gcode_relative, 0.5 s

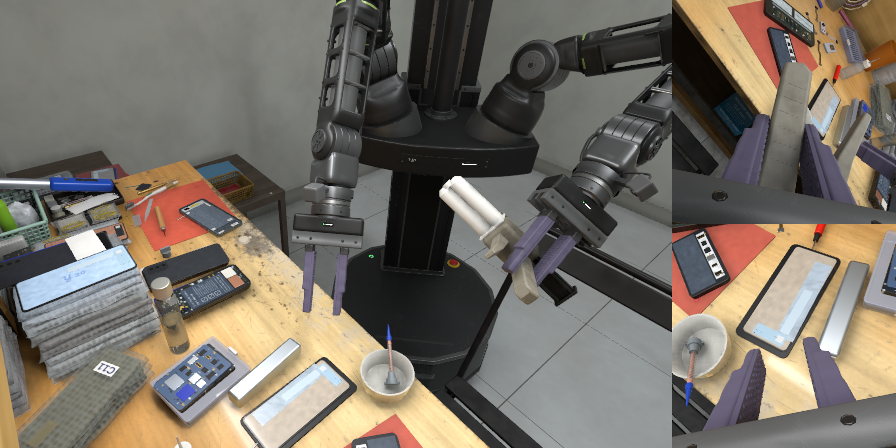R 663 -228 93, 63 0 -77, 0 -100 0, 36. L 642 65 180, 58 -57 -58, -24 -80 55, 28. Camera 1136 -153 599, -81 -9 -58, -12 99 1

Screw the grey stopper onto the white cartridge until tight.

T1 G91 G1 X-51.3 Y-103.3 Z13.0 A3.4 B11.6 C-11.9 S35.9
T2 G91 G1 X-0.1 Y-0.8 Z0.1 A0.0 B0.0 C0.0 S0.4
